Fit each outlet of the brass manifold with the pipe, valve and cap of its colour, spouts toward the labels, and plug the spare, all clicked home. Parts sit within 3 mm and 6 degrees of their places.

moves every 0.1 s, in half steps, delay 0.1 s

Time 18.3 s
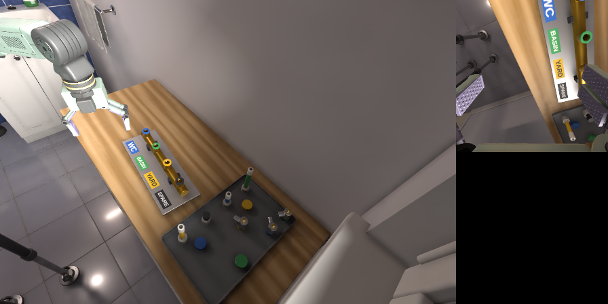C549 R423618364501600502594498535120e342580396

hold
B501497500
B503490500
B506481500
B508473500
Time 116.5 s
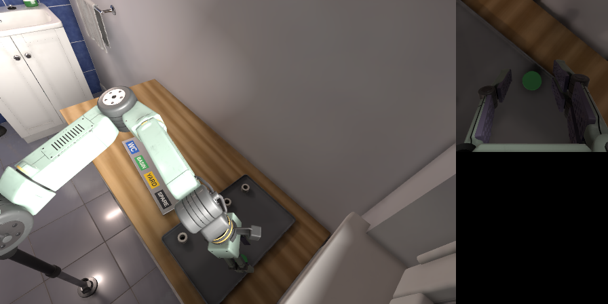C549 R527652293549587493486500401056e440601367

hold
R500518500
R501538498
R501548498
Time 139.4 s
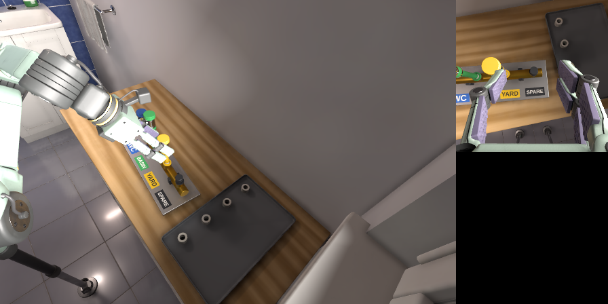C549 R467606344547584528551500414070e369586376

hold
hold
hold
hold
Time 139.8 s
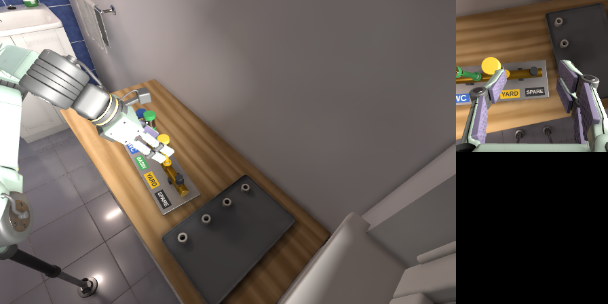C549 R467606344547584528551500414070e369586376

done
